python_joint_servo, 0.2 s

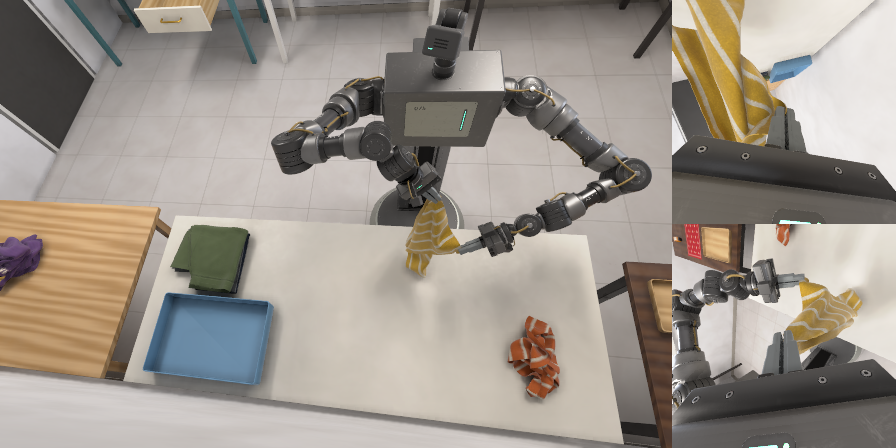R joints 112 27 -76 117 -64 23 -9, 429 -11 1282, 1 57 -82, 45 -74 -51, 2. L joints 66 54 -86 120 -14 -1 38, 505 96 1077, 32 -89 -34, 87 12 48, 2. Torso joints 822. Base. Camera 979 -124 2270, -41 -15 -90, -10 99 -12
right.servo_j([1.961, 0.474, -1.332, 2.050, -1.115, 0.395, -0.165])
right.gripper.move(0.002)
left.servo_j([1.150, 0.943, -1.496, 2.091, -0.244, -0.015, 0.669])
left.gripper.move(0.002)
torso.move(0.822)
base.move(0.000, 0.000, 0.000)

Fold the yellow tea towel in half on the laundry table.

right.servo_j([1.984, 0.458, -1.351, 2.068, -1.082, 0.389, -0.249])
right.gripper.move(0.003)
left.servo_j([1.277, 0.915, -1.500, 1.988, -0.383, 0.168, 0.617])
left.gripper.move(0.003)
